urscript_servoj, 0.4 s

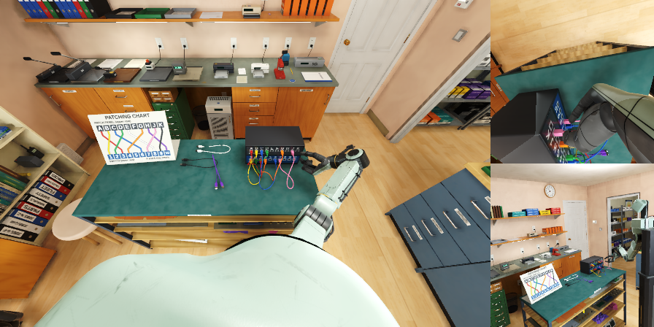R joints 13 39 63 45 -103 107, 745 53 1002, 26 95 -16, -19 -11 -98, 8, tips 19 37 149, 21 76 150, 8 52 89, -13 48 79. Torso joints 703. Base. Head 30 52. Camera 95 37 1676, 53 31 -79, 50 -87 0
servoj([0.2346, 0.6802, 1.1071, 0.7932, -1.7922, 1.8731])
rq_move(237)
set_thumb([0.019, 0.037, 0.149])
set_index([0.021, 0.076, 0.150])
set_middle([0.008, 0.052, 0.089])
set_ring([-0.013, 0.048, 0.079])
set_torso([0.703])
set_base([0.000, 0.000, 0.0000])
set_head([0.5230, 0.9071])

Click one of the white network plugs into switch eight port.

servoj([0.2571, 0.6817, 1.1120, 0.7960, -1.8138, 1.8610])
set_index([0.020, 0.076, 0.150])
set_middle([0.008, 0.052, 0.090])
set_ring([-0.013, 0.048, 0.080])
set_head([0.5218, 0.9071])
